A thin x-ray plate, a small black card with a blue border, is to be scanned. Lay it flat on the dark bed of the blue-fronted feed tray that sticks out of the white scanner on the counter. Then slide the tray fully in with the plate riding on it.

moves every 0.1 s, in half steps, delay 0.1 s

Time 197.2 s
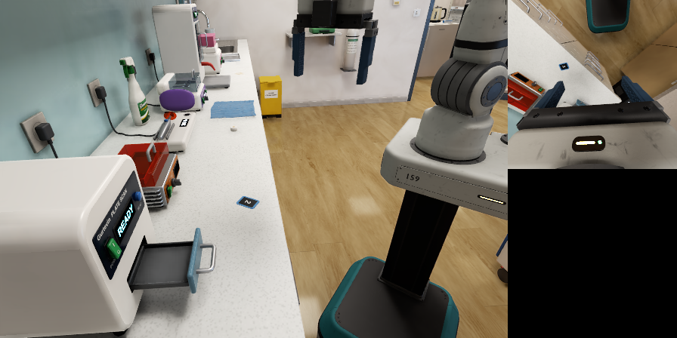C531 R532535382501600500579500439110e616448412

hold
R496502501500502500500
R493506503500506500494
R483516506500514500500
R474528510500522500489
R463536516500530500500
R458542518500536500495
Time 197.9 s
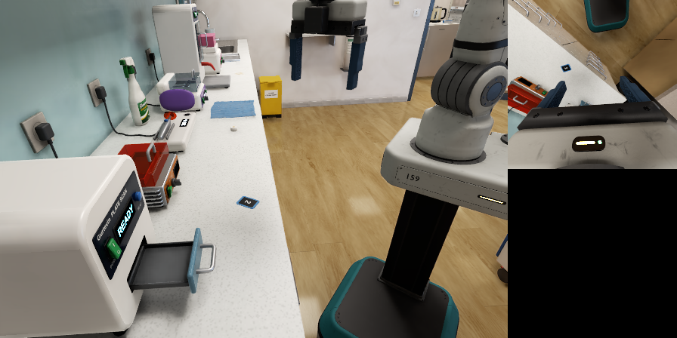C531 R528539383501600500571500430099e610449410

R456544519500538500500
R456546519500538500494
R456544519501538502500
R458546518501538502495
R459546515501538502500
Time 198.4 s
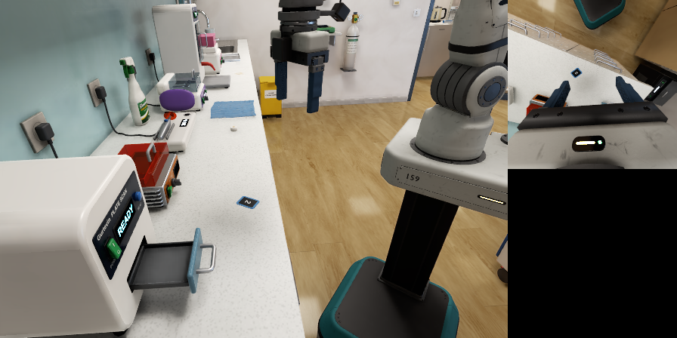C531 R517550388501600500544500410084e597451407

R461548515500538500495
R465550515500538500500
R469554514498538501495
R472556511499536503500
R474556510501536502494
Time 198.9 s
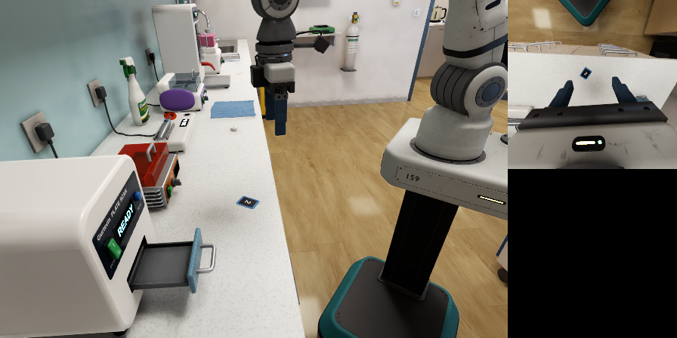C531 R508563391501600500511500401073e584455406

R478558510500538500500
R482560509500538500495
R484562508500538500500
R485562506501538502495
R485564506501538502500
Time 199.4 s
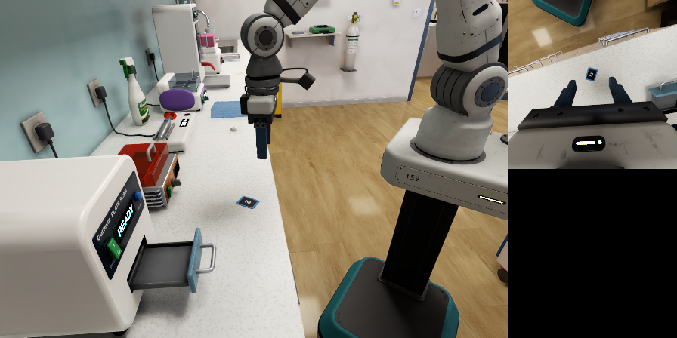C531 R503579393501600500478500402058e572460405

R485564506500538500500
R485562506500532500500
R487560505498522501500
R491548505498512501500
R493532505500504500497
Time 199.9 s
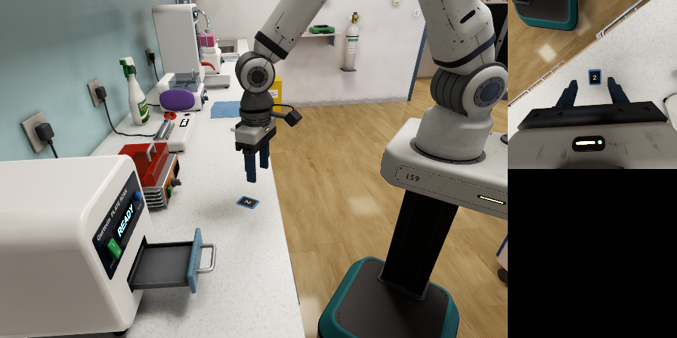C531 R499593395500600500454500411057e562466404

R494516502
hold
hold
hold
hold
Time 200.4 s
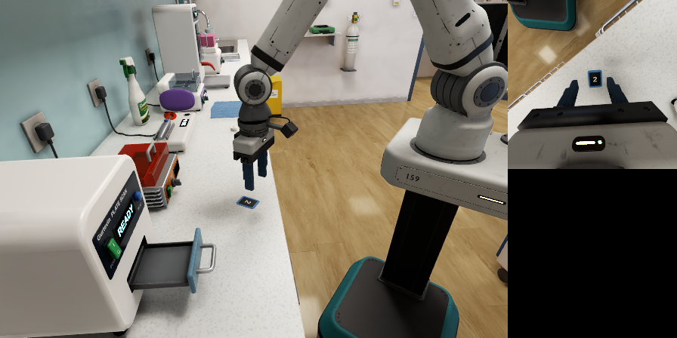C531 R498598395500600500452500412054e559469404

R498506501
R494514500500500500496
R488528502
R482540504500502500494
R481552505
R480554503
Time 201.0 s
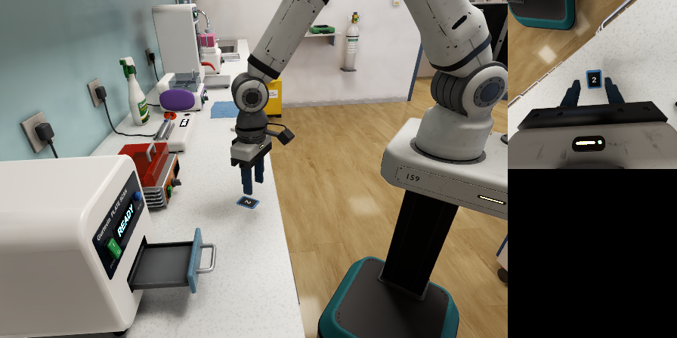C531 R496604396501600500451500413046e552474403

R486546503
R494534502
R498524501
R500516500
R500508500
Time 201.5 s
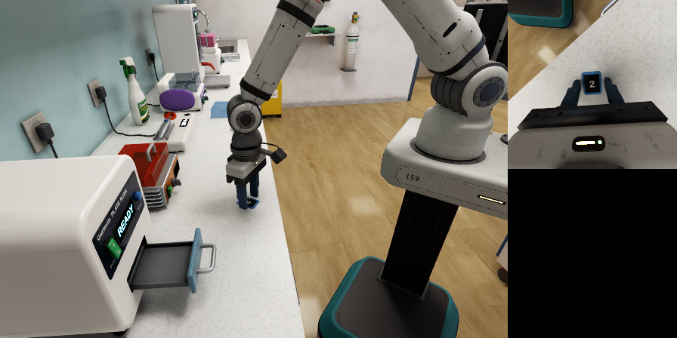C531 R493614396501600500451500413046e547480403

hold
R500504500
hold
hold
hold
R500502500501500502497
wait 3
